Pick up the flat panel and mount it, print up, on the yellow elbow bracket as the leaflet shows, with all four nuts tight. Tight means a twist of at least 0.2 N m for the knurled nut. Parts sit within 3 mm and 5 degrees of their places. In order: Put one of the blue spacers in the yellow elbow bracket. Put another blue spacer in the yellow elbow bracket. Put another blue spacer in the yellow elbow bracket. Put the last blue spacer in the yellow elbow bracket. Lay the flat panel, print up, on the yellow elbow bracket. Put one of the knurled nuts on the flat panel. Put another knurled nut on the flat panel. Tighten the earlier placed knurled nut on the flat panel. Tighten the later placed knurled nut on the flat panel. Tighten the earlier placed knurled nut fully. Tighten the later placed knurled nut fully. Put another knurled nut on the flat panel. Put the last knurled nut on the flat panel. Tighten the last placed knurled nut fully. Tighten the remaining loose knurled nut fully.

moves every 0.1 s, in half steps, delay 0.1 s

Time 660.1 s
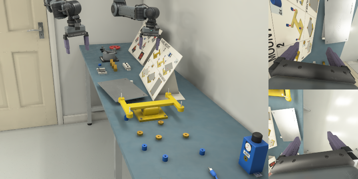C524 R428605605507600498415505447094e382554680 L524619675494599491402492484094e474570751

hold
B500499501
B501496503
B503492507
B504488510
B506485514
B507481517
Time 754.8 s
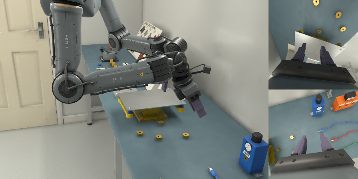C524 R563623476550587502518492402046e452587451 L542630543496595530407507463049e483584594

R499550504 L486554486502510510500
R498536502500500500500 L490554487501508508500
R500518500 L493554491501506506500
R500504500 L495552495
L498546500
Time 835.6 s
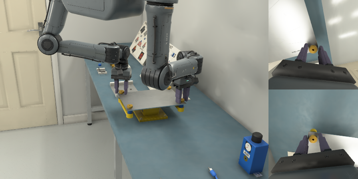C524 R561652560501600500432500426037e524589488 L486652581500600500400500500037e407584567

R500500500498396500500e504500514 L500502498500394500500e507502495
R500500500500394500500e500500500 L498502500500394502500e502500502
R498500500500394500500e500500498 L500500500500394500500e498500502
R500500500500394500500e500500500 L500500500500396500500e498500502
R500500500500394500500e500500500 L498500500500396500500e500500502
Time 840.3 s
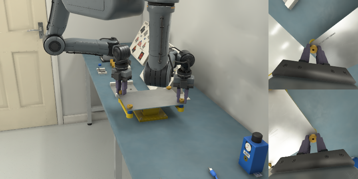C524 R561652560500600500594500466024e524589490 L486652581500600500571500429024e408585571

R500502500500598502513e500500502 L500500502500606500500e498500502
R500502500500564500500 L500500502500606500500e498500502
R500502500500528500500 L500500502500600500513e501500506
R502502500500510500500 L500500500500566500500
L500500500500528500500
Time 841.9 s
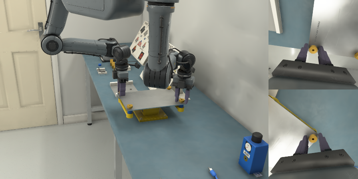C524 R561652560500600500595500470037e523589487 L486653581499600500536500407037e406584569

R500500500500394500500 L500498500500402500500
R500500498502394500500 L500500498500402500500
R500500500502394502500 L500500500502402500500
R500500500500394502500 L498500502502400500500
R500500502500394500500 L500500502500400500500
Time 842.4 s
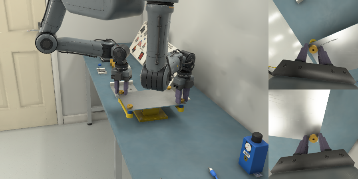C524 R561652560500600500575500567037e521589482 L486652581500600500597500477037e401582567

R500500500502394500500 L500500498500400500500
R500500498502394500500 L500500498500402500500
R500500500500394500500 L498500502500402500500
R500500500500394500500 L500500500500400500500
R500500502500394500500 L502500500500402500500
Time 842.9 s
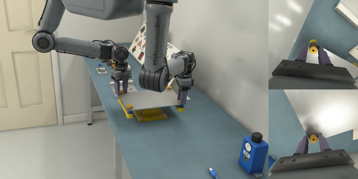C524 R561652560500600500480500598037e520589480 L486653581500600500574500568037e399581566

R500500500500394500500 L500500502500402502500
R502500500500394500500 L500500500500400502500
R500500500500394500500 L500500500500400500500
R500500500500394500500 L500500500502402500500
R500500500500394500500 L500500500500402500500
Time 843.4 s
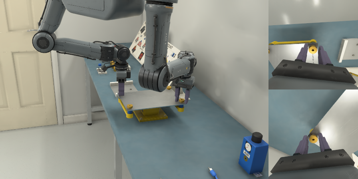C524 R561652560500600500405500532037e520589481 L486653581500600500485500599037e399581565

R500500500500396500500e510502523 L500500502500400500500e520510501
R500500500498394500500 L500500498500400502500
R502500502498394500500 L502500500500402502500
R498500502500394500500 L500500502500402500500
R498500498500394500500 L500500498500402500500
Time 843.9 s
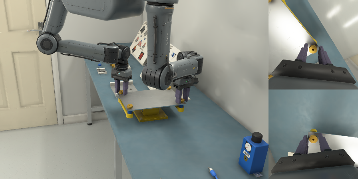C524 R561652561500600500424500435037e523590487 L486652582500600500410500544037e404583566

R502500498500394500500e506498513 L500500498500400502500
R502500502500394502500e499498508 L500500502500400502500e520506499
R498500500498394500500e499498504 L498502502500408500463e507500493
R498500498500394500500e500500500 L498502498500438500500
R500500500500400500463e498500498 L500500500500472500500e497500505
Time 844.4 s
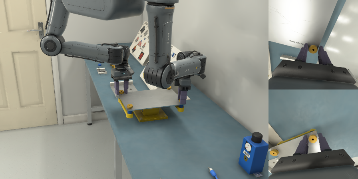C524 R561652560500600500517500401037e525589489 L486653581500600500410500456037e409585564

R502500500500434500500 L502500500500492500500
R500500502500470500500 L498500502
L500500500500500500500
hold
hold
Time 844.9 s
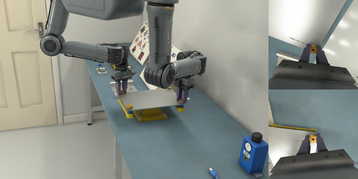C524 R561652561500600500556500417024e526589490 L486653581500600500414500450024e408585565

hold
hold
R500500498500544500500 L500500500500542500500
R500500498500590500500 L500500500500584500500
R500500498500604500500 L498500500500598500500
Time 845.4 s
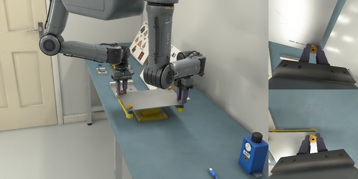C524 R561652561500600500526500403024e524589488 L486653581500600500402500479024e406584566

R500500498500604500500 L498500500500600500500
R500500498500604500500 L498500500500600500500
R500500498500606500500 L498500500500600500500
R500500498500606500500 L498500500500600500500
R500500498500604500500 L498500500500600500500
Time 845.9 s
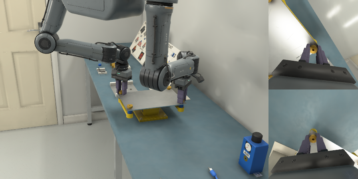C524 R561652561500600500432500426024e521589483 L486653581500600500427500568024e401582567

R500500498500604500500 L498500500500598500500
R500500498500606500500 L498500500500600500500
R500500498500606500500 L498500500500600500500
R500500498500604500500 L498500500500600500500
R500500498500604500500 L498500500500600500500
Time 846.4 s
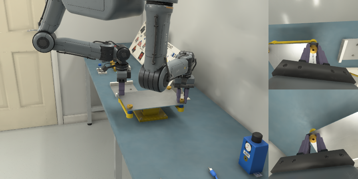C524 R561652561500600500400500508024e520589481 L486653581500600500503500600024e399581567

R500500498500604500500 L498500500500600500500
R500500498500602500500 L498500502500598500500
R500500498500602500500 L498500502500598500500
R500500498500604500500 L498500502500600500500
R500500498500604500500 L498500502500600500500
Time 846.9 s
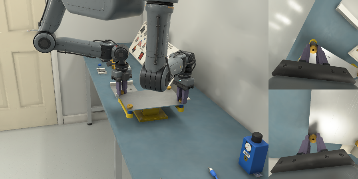C524 R561652561500600500453500588024e520589481 L486653581500600500584500555024e399581567

R500500498500602500500 L498500502500598500500
R498500498500602500500 L498500502500596500500
R498500498500604500500 L498500502500588500500
R498500498500600500500 L498500502500576500500
R498500498500588500500 L500500502500570500500
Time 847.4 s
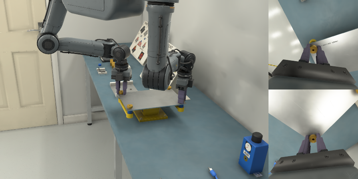C524 R561652561500600500557500582024e522589484 L486653581500600500593500464024e403583568

R500500498500574500500 L500500502500568500500
R500500498500568500500 L500500502500568500500
R500500498500568500500 L500500502500570500500
R500500500500566500500 L500500502500572500500e508504511
R500500500500566500500 L500500502500568500500
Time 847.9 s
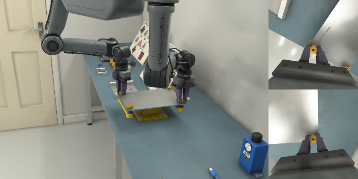C524 R561652561500600500596500527024e523589489 L486653581500600500552500415024e406584570

R500500500500568500500e500500510 L500500500500548500500
R500500500500564500500e498502500 L500500500500526500500
R500500500500546500500 L498500500500512500500
R500500500500524500500
R500500500500512500500
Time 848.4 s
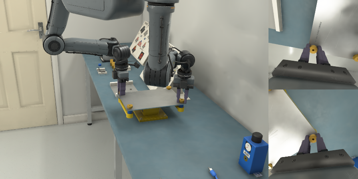C524 R561652560500600500598500482025e523589490 L486653581500600500532500405026e407584571

hold
hold
R500500500500502500512 L500500500500502500511
hold
hold
hold
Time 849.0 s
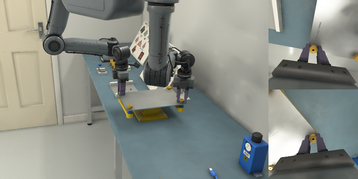C524 R561652560500600500598500479027e523589490 L486653581500600500531500405035e407584571

hold
hold
R500492500 L502488500
R500474502e535500476 L502470500
R509456495504500497513e551498460 L490452503502500498513e506490404
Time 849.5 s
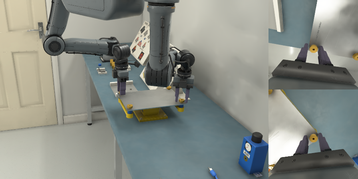C524 R561651561500600500598500479037e525589490 L486651582500600500531500405037e408585569

R518440483507500493500e552496445 L470440517505500495500e478476410
R528436473512500488500e530494433 L444436533509500493500e457468432
R547442463520500483500e484496436 L430444543513500490500e434462468
R552448458525500480500e436500453 L426452546512500488500e417458499
R551454460523500480500e398502481 L426456546512500488500
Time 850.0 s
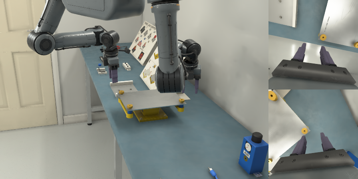C524 R571633553513598515597491478050e528588472 L471634590508599508531505405050e396576548

R545462465517500481500 L439462538511500490500
R532474473512500486500 L458472529507500493500e409450579
R522486483507500491500 L478484515503500495500e433460577
R509498493 Le470480541
Le493496507
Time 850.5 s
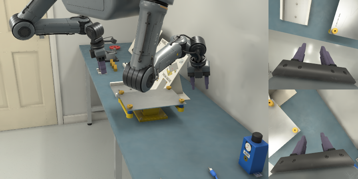C524 R579627547523594526596483477050e507587477 L461627597514598514531509405050e377565563

Le500502500
Le500502500
R498500500 Le498500498
hold
hold
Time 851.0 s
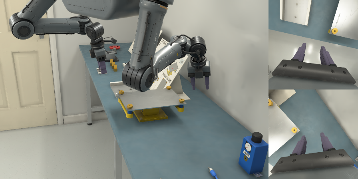C524 R579627547523594525596483477050e506587477 L461628596514598513531508405050e376564564

hold
hold
hold
hold
hold
